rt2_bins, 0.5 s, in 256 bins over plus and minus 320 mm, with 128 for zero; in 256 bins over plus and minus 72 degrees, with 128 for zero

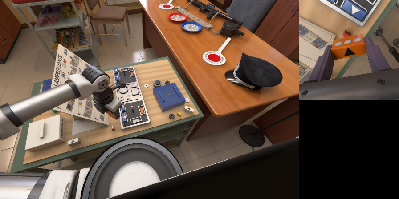R 548 73 153, 0 1 -100, -72 -70 -1, 49. Base. Camera 239 -19 668, 54 -15 -83, -26 -97 0

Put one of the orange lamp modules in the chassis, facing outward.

0 143 81 121 128 129 62 165 128 128 128
